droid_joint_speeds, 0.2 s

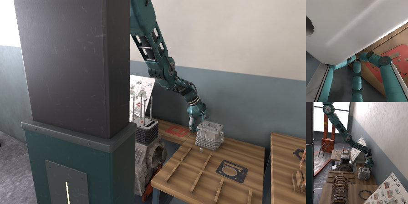R joints 13 34 36 -45 -56 -91, 550 -175 18, 8 -1 -100, -19 98 -3, 12, tips 0 -13 153, 13 8 152, -12 7 152. Torso joints 762. Base. Camera -437 -292 485, 89 33 -32, 36 -93 4

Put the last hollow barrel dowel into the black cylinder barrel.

[0.00, 0.00, 0.00, 0.00, 0.00, 0.00, 0.98, 0.000, 0.015, 0.000, -0.011, -0.006, 0.000, 0.010, -0.006, 0.000, 0.000, 0.000, 0.000, 0.00]
